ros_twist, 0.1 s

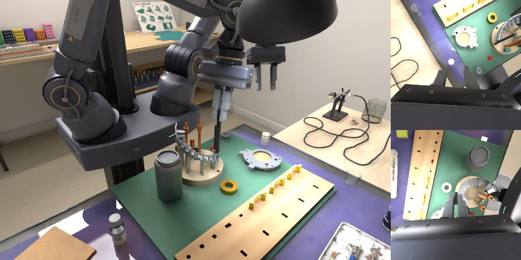R 421 32 210, 9 -25 -96, -94 -34 0, 8. L 359 302 199, 35 -24 -91, -57 -82 0, 35. Base. Camera 795 -361 488, -66 56 -51, 65 76 0

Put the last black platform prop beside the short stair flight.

right_twist: {linear: {x: 0.000, y: 0.006, z: -0.134}, angular: {x: 0.08, y: 0.00, z: -0.05}}
right_gripper: {position: 0.008}
left_twist: {linear: {x: -0.006, y: -0.001, z: 0.001}, angular: {x: 0.00, y: 0.00, z: 0.00}}
left_gripper: {position: 0.035}
cmd_vel: {linear: {x: 0.000, y: 0.000}, angular: {z: 0.00}}
